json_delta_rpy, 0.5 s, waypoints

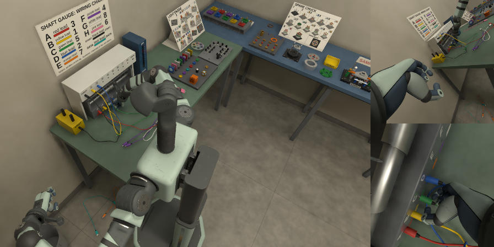R 617 -356 893, 65 57 -49, -11 -57 -81, 14, tips 14 21 91, 14 57 91, 5 36 63, -8 35 55. L 393 302 1100, 4 -41 -91, -67 67 -33, 14, tips 14 -21 90, 14 -58 92, 5 -37 62, -8 -34 56. Base. Camera -157 462 2106, 19 -59 -79, -91 -40 8

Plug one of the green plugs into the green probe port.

{"right": {"position": {"x": -5.5, "y": 1.4, "z": -1.3}, "rotation": {"roll": -0.1, "pitch": -0.4, "yaw": 0.8}, "thumb": {"thumb_x": 0.5, "thumb_y": -0.8, "thumb_z": 0.0}, "index": {"index_x": 0.0, "index_y": 1.0, "index_z": 1.0}, "middle": {"middle_x": 0.0, "middle_y": 0.0, "middle_z": 0.1}, "ring": {"ring_x": -0.8, "ring_y": -0.9, "ring_z": 1.0}}, "left": {"position": {"x": -0.2, "y": 0.2, "z": 0.1}, "rotation": {"roll": -0.1, "pitch": 0.0, "yaw": 0.0}, "grip": 0.16, "thumb": {"thumb_x": 0.0, "thumb_y": 0.1, "thumb_z": 0.0}, "index": {"index_x": -0.1, "index_y": 0.1, "index_z": -0.5}, "middle": {"middle_x": 0.0, "middle_y": -0.2, "middle_z": 0.2}, "ring": {"ring_x": 0.0, "ring_y": 0.2, "ring_z": 0.0}}}
